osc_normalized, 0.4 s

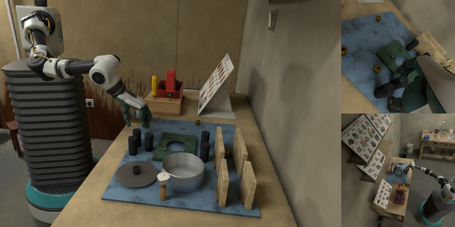R 459 -673 109, 0 0 -100, 100 -4 0, 39, tips 15 20 125, 24 74 126, 6 74 125, -10 40 66, -21 39 60. Base. Camera 431 -1493 505, 17 90 -40, 98 -18 3

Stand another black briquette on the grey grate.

[-0.001, 0.003, -0.191, 0.000, 0.000, 0.000, 0.09, -0.001, -0.014, 0.002, 0.000, 0.011, 0.003, 0.000, 0.008, 0.000, 0.000, 0.000, 0.000, 0.000, 0.000, 0.000, 0.000, 0.000, 0.000]
